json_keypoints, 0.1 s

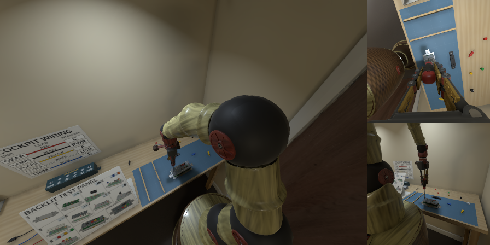R 419 58 1067, 0 0 -100, 99 -14 0, 31. Base. Camera 47 158 1777, 64 -30 -71, -43 -90 0
{"arm": {"points": [419.3, 58.0, 1186.9, 393.9, 61.7, 1067.0, 444.1, 54.8, 1066.9]}, "base": [0.0, 0.0, 0.000]}

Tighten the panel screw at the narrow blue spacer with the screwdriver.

{"arm": {"points": [417.7, 58.0, 1184.4, 401.6, 72.1, 1064.5, 433.4, 44.5, 1064.4]}, "base": [0.0, 0.1, 0.000]}
